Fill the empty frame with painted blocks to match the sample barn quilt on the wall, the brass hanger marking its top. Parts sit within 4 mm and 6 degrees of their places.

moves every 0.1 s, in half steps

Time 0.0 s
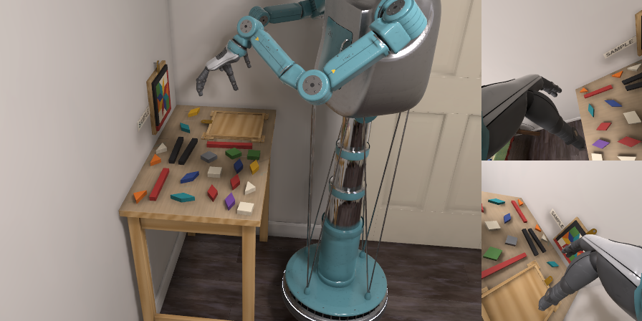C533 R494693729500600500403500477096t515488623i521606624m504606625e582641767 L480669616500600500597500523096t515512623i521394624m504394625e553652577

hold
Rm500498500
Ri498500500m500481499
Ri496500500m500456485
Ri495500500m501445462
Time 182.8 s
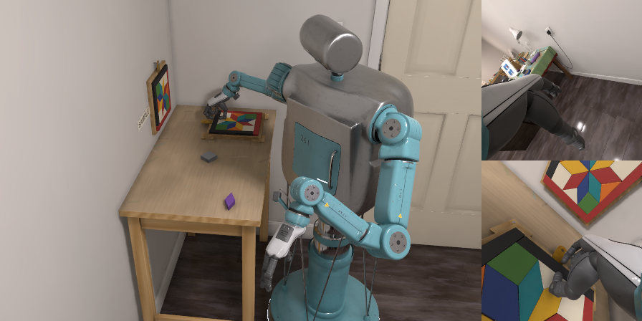C533 R471765750500600494401501512013t518527607i518567608m506544570e544710702 L521734476500600500557500582096t515512623i521394624m504394625e595727495

R498480500t499498499i499502499m500500505
R490472503t499492501i499508499
R475462507504500500500t498489501i498511499
R452436514506500499500t498491501i499509500m500500501
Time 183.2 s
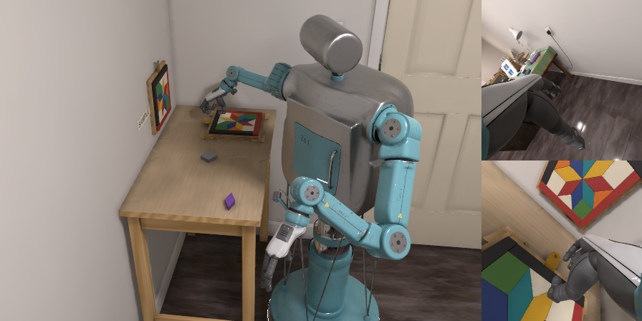C533 R467758752500600496401501513026t516518607i516575607m506544574e544707704 L521734476500600500557500582096t515512623i521394624m504394625e595727495

R433410520506500499500t499495500
R429406522
R439418519504500500500
R458446511
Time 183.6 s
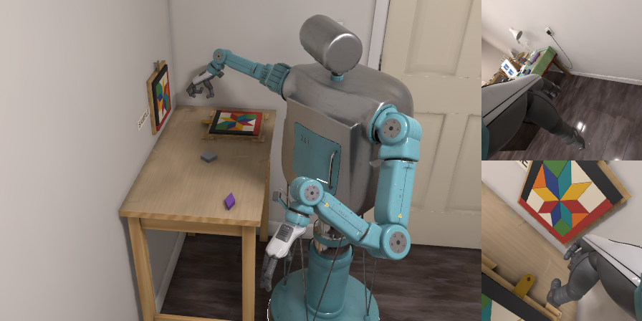C533 R453739756500600499401500512030t516515607i516578608m506543574e532697709 L521734476500600500557500582096t515512623i521394624m504394625e595727495

R479472506
R492488503
hold
hold
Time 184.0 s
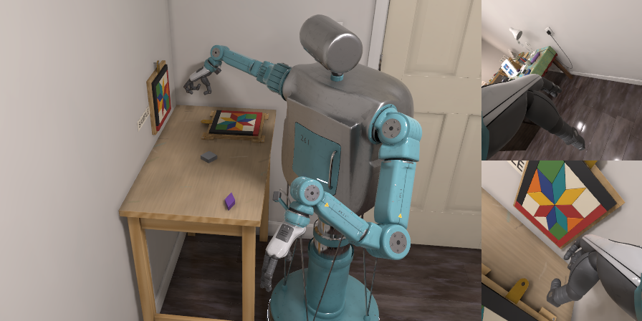C533 R451737756500600499401501512030t516515607i516578608m506543574e529694710 L521734476500600500557500582096t515512623i521394624m504394625e595727495

hold
hold
hold
hold
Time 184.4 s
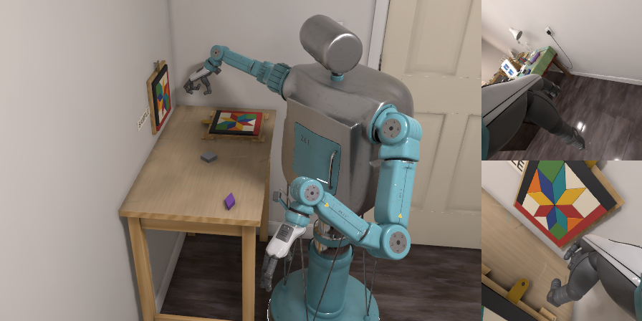C533 R451737756500600499401500512030t516515607i516578608m506543574e529694710 L521734476500600500557500582096t515512623i521394624m504394625e595727495

hold
hold
hold
hold
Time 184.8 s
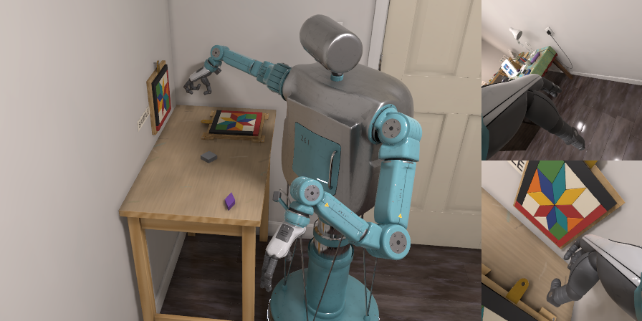C533 R451737756500600499401500512030t516515607i516578608m506543574e529694710 L521734476500600500557500582096t515512623i521394624m504394625e595727495

done
